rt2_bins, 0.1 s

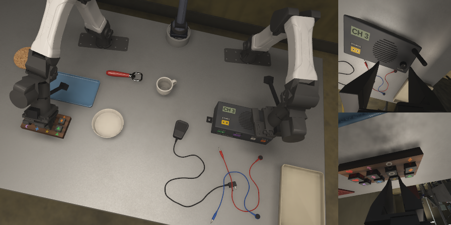R 452 -429 34, 56 -8 -82, 15 99 2, 19. L 394 298 117, 4 -2 -100, -4 100 -2, 75. Camera 810 -83 1026, -41 6 -91, -6 99 9

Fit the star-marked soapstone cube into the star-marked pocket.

0 128 128 128 128 127 128 225 128 128 128 128 128 128 0
